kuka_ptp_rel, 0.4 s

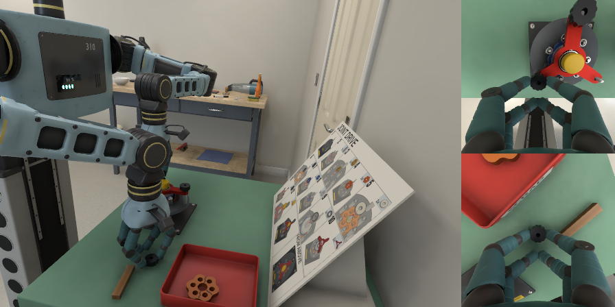R joints 85 52 -110 113 -103 69 9, 409 -193 18, 0 0 -100, -56 -83 0, 20, tips 19 -18 131, 19 18 131, -19 7 127, -19 -7 127. L joints 77 23 -90 121 -104 92 10, 318 10 97, 1 0 -100, 5 -100 0, 20, tips 19 18 130, 19 -18 130, -19 -6 126, -19 6 126. Torso joints 729. Base. Camera 647 -583 403, -20 92 -34, 97 24 9

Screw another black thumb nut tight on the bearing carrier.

R: GRIP(5.6)
L: PTP_REL {A1 3.32, A2 2.83, A3 -2.45, A4 0.10, A5 2.26, A6 -2.97, A7 -53.32}
L: GRIP(5.0)
L: SET_thumb({thumb_x 0.1, thumb_y -1.6, thumb_z 0.4})
L: SET_middle({middle_x 0.0, middle_y 0.3, middle_z 1.0})
